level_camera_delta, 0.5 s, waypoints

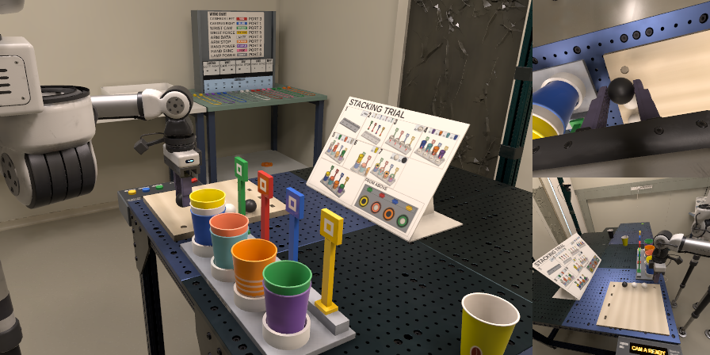R -190 398 941, 0 100 1, -50 0 87, 34. Base. Camera 492, 0 35 94, 100 -1 0

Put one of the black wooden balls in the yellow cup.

R535413451500500500495 B500500500
